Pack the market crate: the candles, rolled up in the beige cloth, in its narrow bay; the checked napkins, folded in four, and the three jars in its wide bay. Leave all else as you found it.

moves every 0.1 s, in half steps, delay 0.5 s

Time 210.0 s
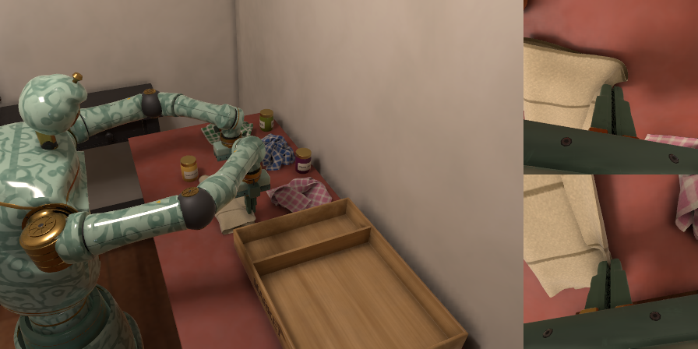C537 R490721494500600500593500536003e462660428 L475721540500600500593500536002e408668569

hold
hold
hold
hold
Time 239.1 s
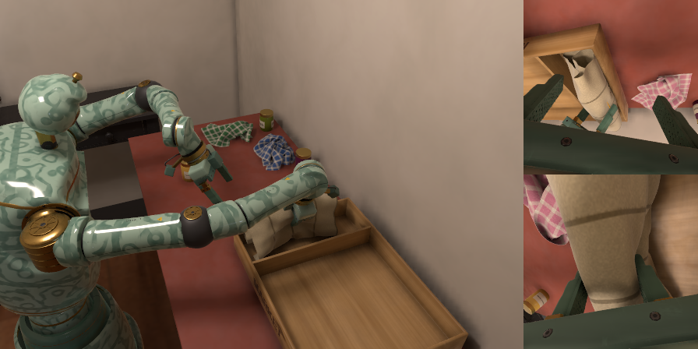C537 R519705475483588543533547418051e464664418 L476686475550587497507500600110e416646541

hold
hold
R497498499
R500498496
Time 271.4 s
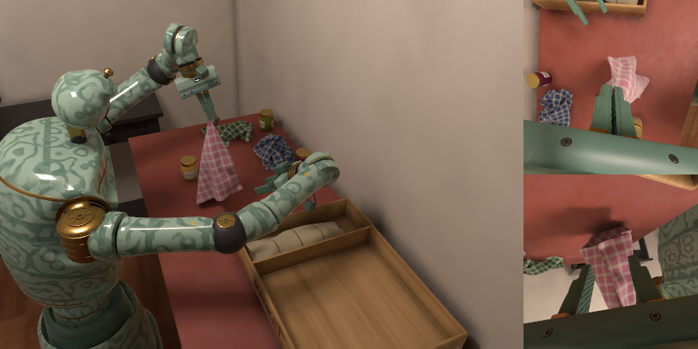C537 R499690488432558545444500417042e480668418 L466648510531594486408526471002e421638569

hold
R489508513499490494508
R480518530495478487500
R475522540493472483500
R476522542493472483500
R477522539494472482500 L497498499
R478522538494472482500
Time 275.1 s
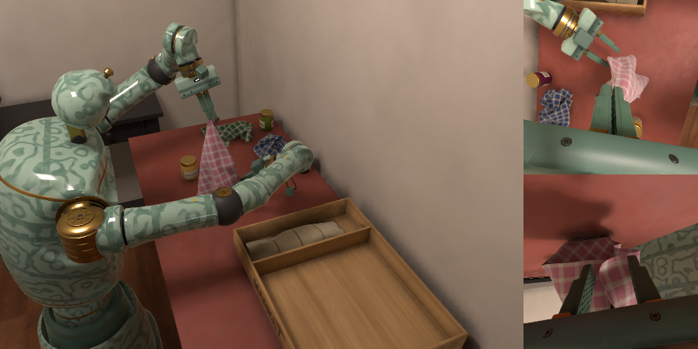C537 R480704504420559513484500401041e477670442 L466648510531594486408526471002e420638569

hold
R499498498500500500497
hold
R500498500500500500493
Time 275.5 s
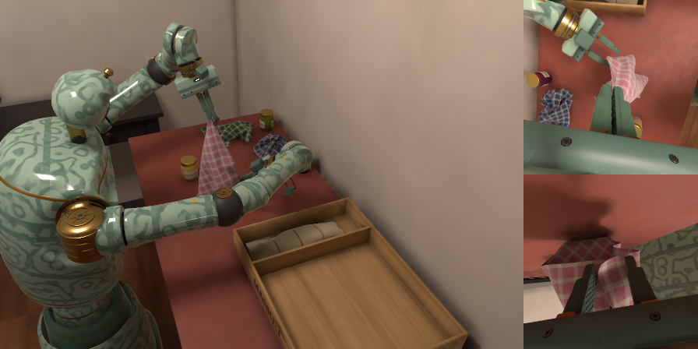C537 R479704505420559513484500401035e477670442 L466648510531594486408526471002e420638569

hold
R497500499500500500493
R497500499
R499498498500500500494
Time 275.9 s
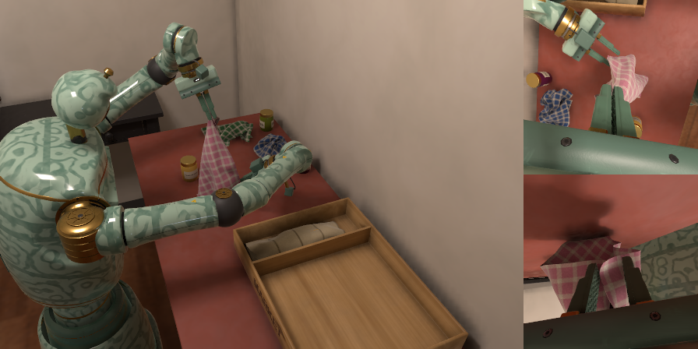C537 R479704504420559513484500401029e477670441 L466648510531594486408526471002e420638569

hold
R498498501502500499497
hold
R499500498500500500497
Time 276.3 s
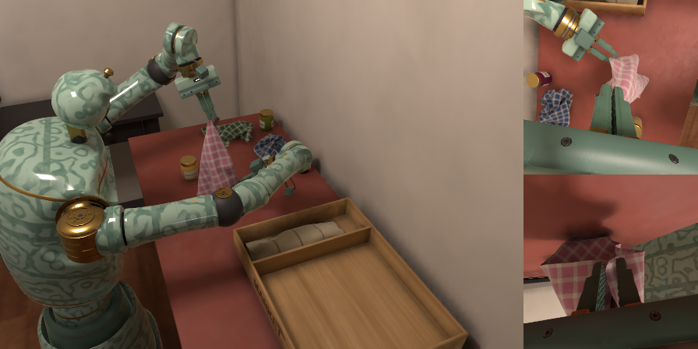C537 R479704504420559513484500401015e477670441 L466648510531594486408526471002e420638569

R499500498
hold
R498498501500500500504
R505494497500506496500 L502498503498492501500
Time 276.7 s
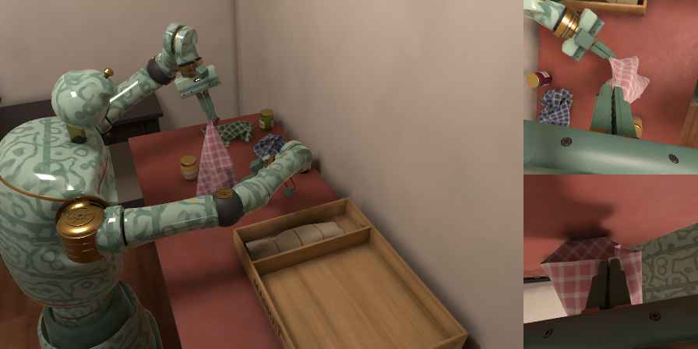C537 R479704505420559513484500401002e477670441 L466648510531594486408526471002e420638569

R516490491497516490500 L505500509496480500500
R522486487496522486500 L507498512494472501500
R523484489496524486500 L507498512494472501500
R523484489496524486500 L506498515495472503500
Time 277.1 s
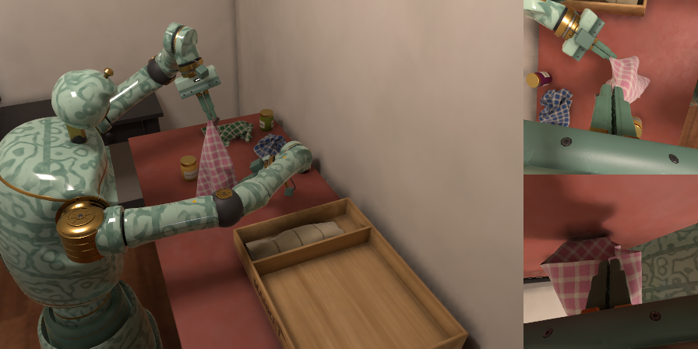C537 R479704504420559513484500401002e477670441 L466648510531594486408526471002e420638569

R523484489496524486500 L506498515494470501500
R524484486496524486500 L505498513494470501500
R524484486495524487500 L507498512494472501500
R524478486493524483500 L509500516495470503500
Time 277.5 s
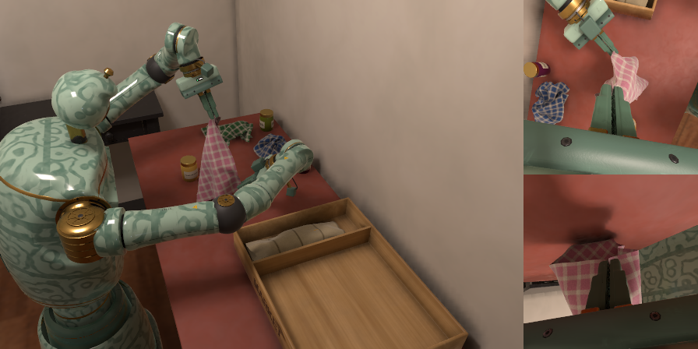C537 R483702502428565522471499404002e479670433 L467648512532594488414524455002e419637570

R523468489491522480500 L512502521495468503500
R522462487490522478500 L511504523496466500500
R522460487490520478500 L511504523496468500500
R524460486490520478500 L513504522497468502500
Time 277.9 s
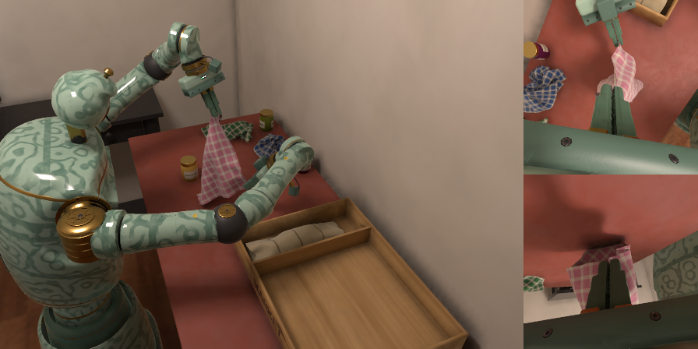C537 R488699500439573531455500411002e480669424 L469648515533594491425520437002e417635571

R524462486488520479500 L515502521497468502500
R524462486488522479500 L513504522497466502500
R524460486487520478500 L513504522497466502500
R523458484489520477500 L512502521494468501500
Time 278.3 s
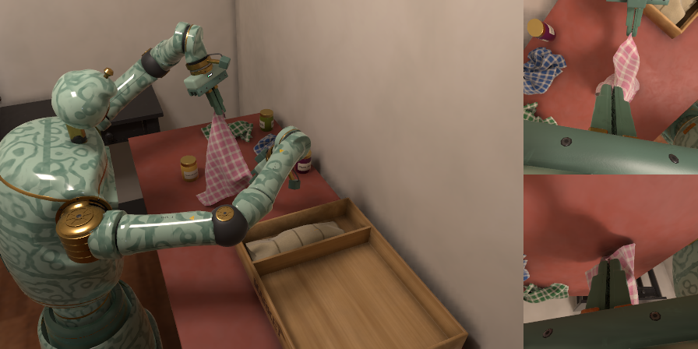C537 R493692497455583534441501419002e480663419 L472649520533594495442516421002e415633572

R523458484489520477500 L512502521494468501500
R522458487489522477500 L516504523496468500500
R521456492486522476500 L520506523496466498500
R520454495485524474500 L523506524495466496500
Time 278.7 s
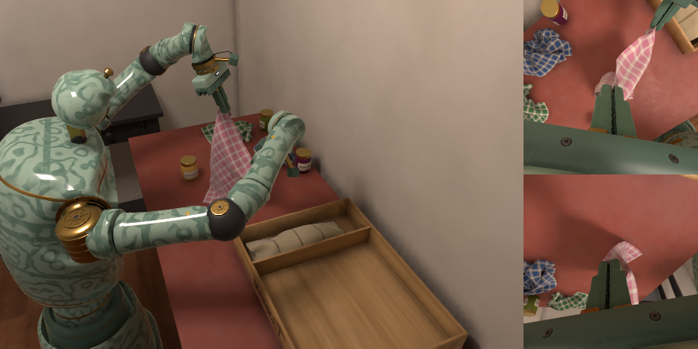C537 R499684494473591531430504429002e479655417 L475650525532595500462513409002e414631572

R518454494485524474500 L523506524495468496500
R517452493487524473500 L523504524494468497500
R518452494487524473500 L523506524494468497500
R518450494484524472500 L523506524495468496500
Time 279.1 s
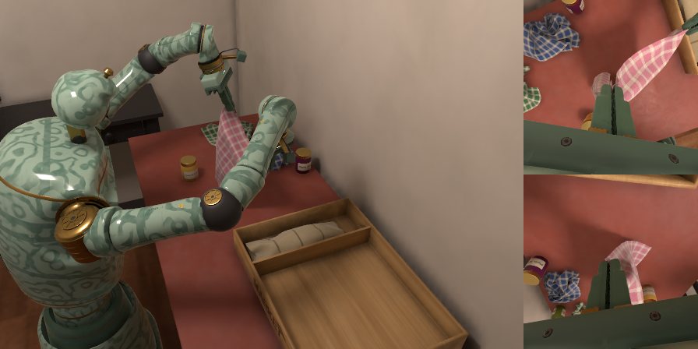C537 R503676491493597525421510439002e477647416 L479651529531595504484509402002e414630572

R517450493484524472500 L523506524495468496500
R515450494485524474500 L522504522495468496500
R515452494487522473500 L522504522494468494500
R511464496489516481500 L517504518495476496500
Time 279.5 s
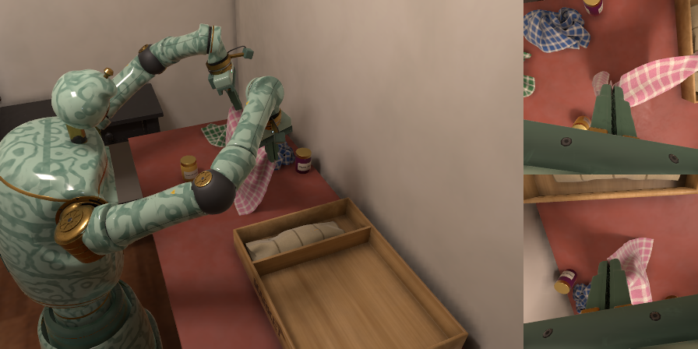C537 R507667490512598516415519451002e475639418 L483652534532595507505506400002e414630571

hold
R501496497499502498500
hold
R497498499
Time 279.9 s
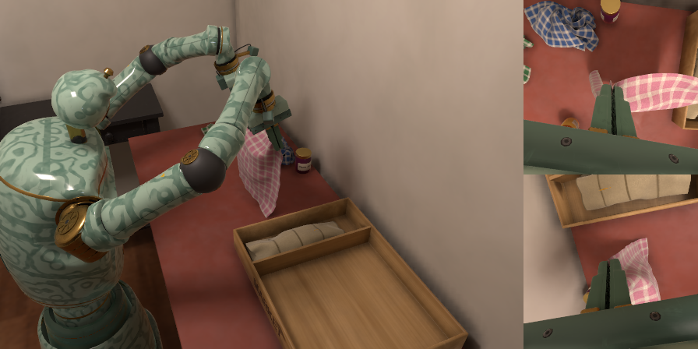C537 R511656489534594499412531464002e468628425 L489654539532594511531501405002e416630569

hold
hold
R483514491499500503500 L485514495500500504500
R468530484497500506500 L471530489498500508500e489500516
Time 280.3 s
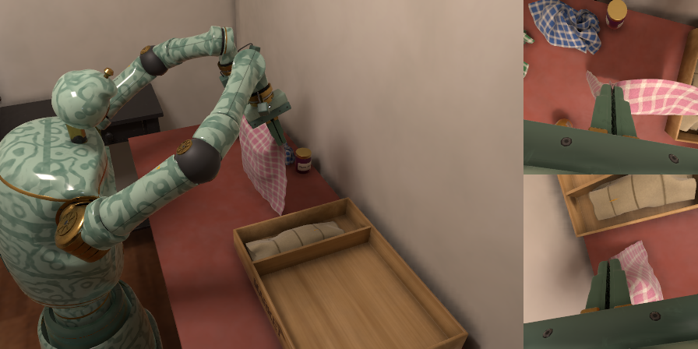C537 R512655489537593496412534466002e467626426 L490654540532594512535500406002e416630569

R459538482496500509500 L462538487496500509500
R459538482497500511500 L461536488496500509500
R459540482497500511500 L463538489496500509500
R461540481496500509500 L462540487494500510500
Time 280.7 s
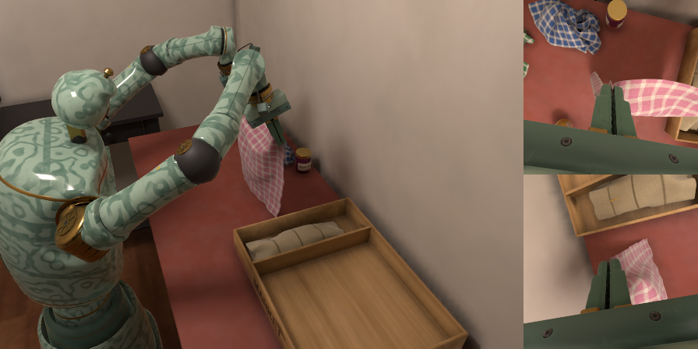C537 R511656488537593495412533466002e467626426 L489655540531594512535500406002e416630570

R457544481496500509500 L459544485495500512500
R452548482496500509500 L453548483497500511500
R451552480497500511500 L452552482496498509500
R452554482497500511500 L451554480496500509500
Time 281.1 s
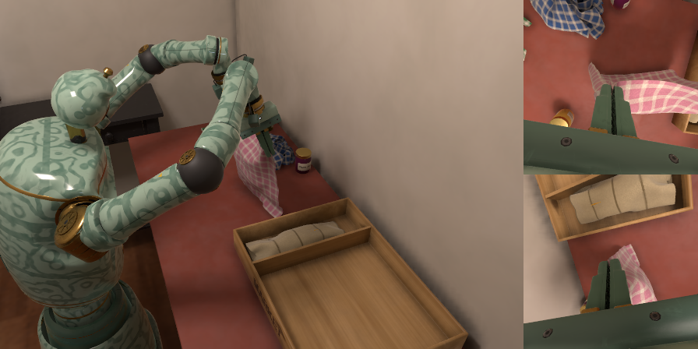C537 R503664485531595493410527465002e470629420 L482664537526596510535500406002e413631574

R452554482496502509500 L452552482496500509500
R450552483496500509500e516538488 L452552482496500509500
R450552483497500511500 L452552482497500511500
R452554482497500511500 L451552480497500511500
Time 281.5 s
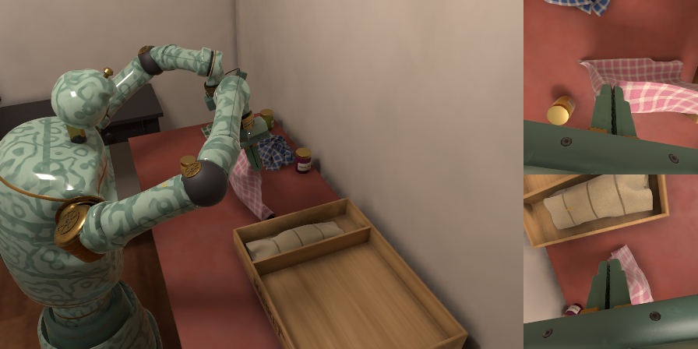C537 R495672481526596491409521465002e471632416 L474672535520598508535500406002e412633578

R453554479494500510500 L451554480494500510500
R451552480496500509500 L452552482494500510500
R450544483496500509500 L450546483496500509500
R452538482497500511500 L452538482496500509500
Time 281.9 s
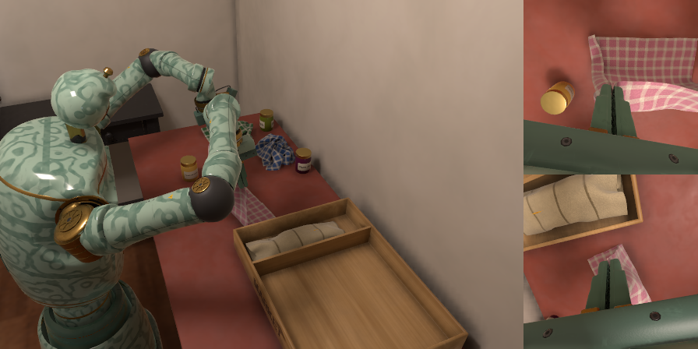C537 R483685477519598489407514465002e475641412 L463685530513599505536500407002e410638583

R451536480497500511500 L451534480496500509500
R451534480496500509500 L452532482496500509500
R449522481 L448522479
R447510480 L447512480499500503500
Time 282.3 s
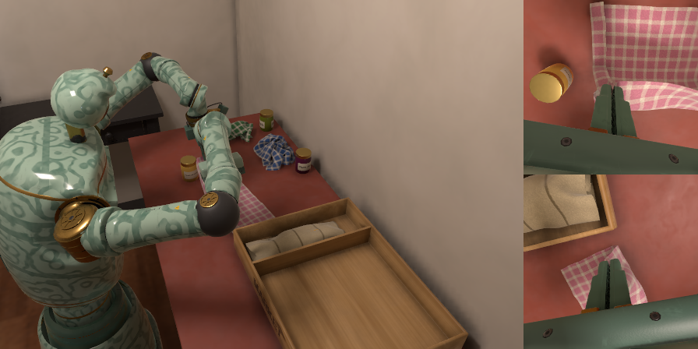C537 R475695474513598486407508464002e477647410 L454695527507600502536500407002e410642585

R444504479 L444506479
R448504479 L448504479
R467504487 L467502487
hold
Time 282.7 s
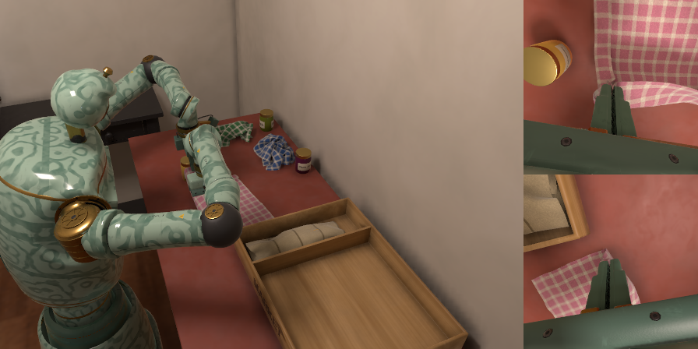C537 R464703469507598484407501464002e478654408 L443702523501600500536499407002e409645587

hold
R500498500
hold
hold
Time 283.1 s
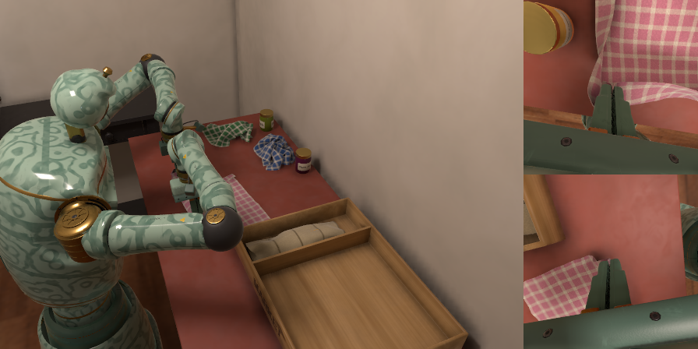C537 R455704466507598484407501464002e478656408 L434703519501600500536500407002e409644587

R520472507 L520474507505500488500
R541446515501500497500 L541448515511500475500
R551432519502500496500 L550432522514500469500
R551434519501500495500 L550432522513500467500
R552434518501500495500 L552434521511500468500
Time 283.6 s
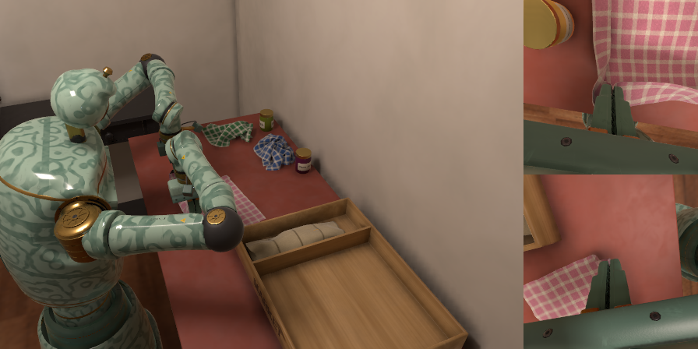C537 R454704466507598484407500464002e479656408 L433704519500600500536500407002e409643587

R552434518501500495500 L552434521511500468500
R552434518503500494500 L550432522513500467500
R552434518502500492500 L550432522513500467500
R551442519502500492500 L549440520512500470500
